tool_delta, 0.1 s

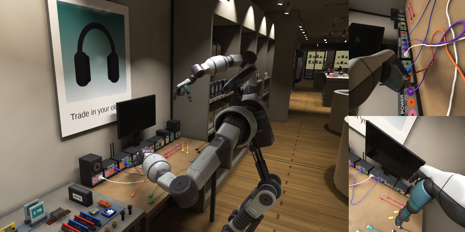R 67 326 1907, 0 100 0, -86 0 51, 85, tips 21 -14 152, 22 129 153, 8 55 93. L -297 746 1574, -73 65 21, -18 11 -98, 0, tips 18 -44 153, 24 -70 155, 9 -56 78. Base. Camera 835, 0 24 97, 100 -1 0

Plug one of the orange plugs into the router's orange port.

R500500500500500500501t500500500i500500500m500500500 L497477519516504513500t504484495i502515495m500500500 B500500500
